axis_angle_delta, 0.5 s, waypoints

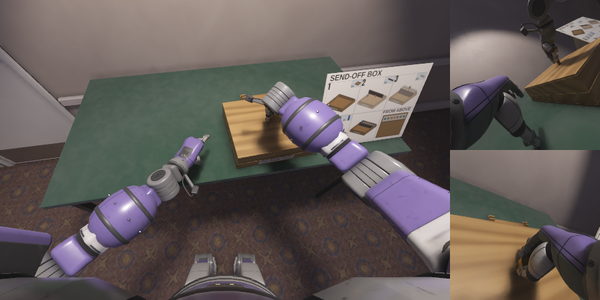R 558 -178 900, 7 0 -100, 90 -44 6, 16, tips 16 30 124, 24 60 126, 6 63 125, -10 44 56. L 423 81 864, 53 -21 -82, -76 31 -57, 62, tips 15 5 125, 15 -99 125, 6 -43 74, -10 -40 66. Base. Head 0 58. Camera 73 0 1418, 53 0 -85, 0 -100 0

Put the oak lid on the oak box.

right position: -0.2 -0.1 -1.5; rotation: -0.11 0.99 -0.08 0.7; gripper: 0.0; thumb: 0.2 2.3 -0.8; index: -0.3 -1.3 -0.5; middle: -0.1 -1.5 -0.5; ring: 0.0 0.0 0.0
left position: 0.2 0.0 0.0; gripper: 6.1; thumb: 0.0 0.0 0.0; index: 0.0 0.0 0.0; middle: 0.0 0.0 0.0; ring: 0.0 0.0 0.0
base: 0.0 0.0 0.0
